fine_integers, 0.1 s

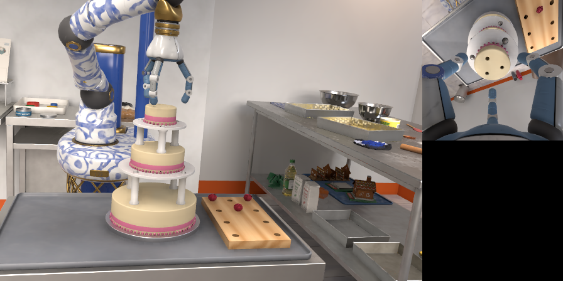R 510 218 340, -1 -1 -100, 76 65 -1, 98, tips 0 -57 147, 49 28 147, -49 28 147. Base. Camera 1620 207 480, -97 12 -21, 11 99 9
51005,21783,33975,-13071,-28491,153,9752,0,-5673,14653,4940,2849,14711,-4916,2790,14694,0,0,0

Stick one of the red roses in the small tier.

51021,21746,34377,-13079,-28496,168,9804,0,-5697,14653,4968,2878,14709,-4955,2800,14692,-13,16,1
